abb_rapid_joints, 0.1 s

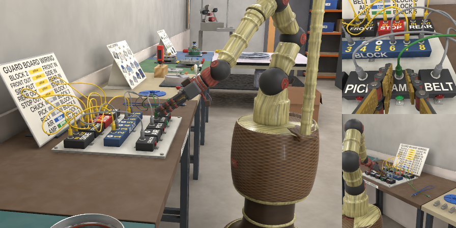R joints -27 -33 66 103 -87 36 119, 556 81 939, 75 -29 -60, -35 -94 1, 24. Torso joints 89. Base. Camera 851 1497 1322, -22 -94 -27, -97 23 1
MoveAbsJ [-26.6,-32.8,65.6,102.8,-87.1,36.2,119.2], vmax, fine, tool0;
g_MoveTo 24.5;
Set_torso [89.2];
Set_base [0.0,0.0,0.0];

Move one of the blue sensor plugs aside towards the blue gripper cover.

MoveAbsJ [-28.6,-34.2,62.1,105.7,-83.1,37.8,115.9], vmax, fine, tool0;
